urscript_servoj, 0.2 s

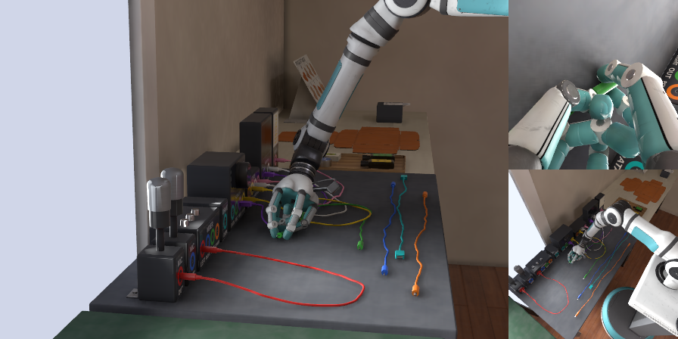R joints 11 77 76 -113 -51 107, 660 70 2, 15 70 -70, 97 2 22, 17, tips 0 13 126, 20 -7 149, 12 17 148, 14 -9 105, 22 8 82. Torso joints 813. Base. Camera 407 1730 519, 18 -96 -21, -98 -19 0
servoj([0.1853, 1.3419, 1.3289, -1.9695, -0.8862, 1.8756])
rq_move(227)
set_thumb([0.000, 0.013, 0.126])
set_index([0.020, -0.007, 0.149])
set_middle([0.012, 0.017, 0.148])
set_ring([0.014, -0.009, 0.105])
set_little([0.022, 0.008, 0.082])
set_torso([0.813])
set_base([0.000, 0.000, 0.0000])

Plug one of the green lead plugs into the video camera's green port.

servoj([0.1841, 1.3469, 1.3257, -1.9716, -0.8845, 1.8784])
rq_move(218)
set_thumb([0.000, 0.028, 0.101])
set_index([0.006, 0.000, 0.144])
set_middle([0.005, 0.007, 0.144])
set_ring([0.013, -0.017, 0.093])
set_little([0.020, 0.007, 0.094])
set_base([0.000, 0.000, 0.0001])
